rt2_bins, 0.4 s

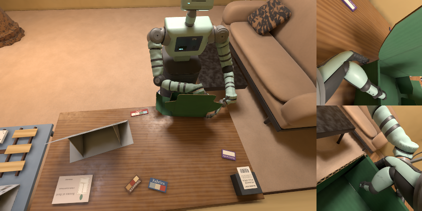R 400 122 811, 0 -1 -100, -4 100 -1, 16, tips 15 22 104, 17 51 104, 4 49 107. L 499 116 831, -18 -98 -9, -81 10 58, 81, tips 12 10 103, 18 -88 105, 3 -90 105. Base. Camera 1025 -322 1769, -54 7 -84, 10 99 2

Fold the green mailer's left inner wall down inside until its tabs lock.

0 128 129 128 84 126 129 253 128 129 127 128 128 128 128 127 127 128 128 128 128 128 128 0 128 128 128 128 128 128 128 128 128 128 128 128
